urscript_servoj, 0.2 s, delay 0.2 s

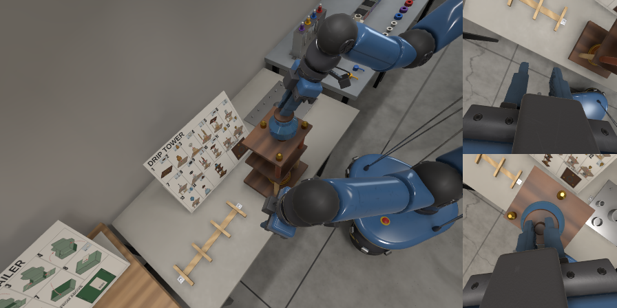R joints -34 56 70 -8 -104 16, 666 142 444, 39 10 -91, 25 -97 0, 16. L joints 23 47 75 13 -105 -33, 685 424 363, 33 -9 -94, -26 -97 0, 33. Torso joints 724. Base. Camera 678 593 988, 18 -47 -86, -98 -15 -12
servoj([-0.5921, 0.9848, 1.2193, -0.1413, -1.8079, 0.2830]) # right
rq_move(212) # right
servoj([0.4059, 0.8119, 1.3121, 0.2245, -1.8385, -0.5753]) # left
rq_move(166) # left
set_torso([0.724])
set_base([0.000, 0.000, 0.0000])

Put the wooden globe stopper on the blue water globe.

servoj([-0.5922, 0.9679, 1.2196, -0.1408, -1.7911, 0.2854]) # right
rq_move(255) # right
set_base([0.000, 0.000, -0.0002])
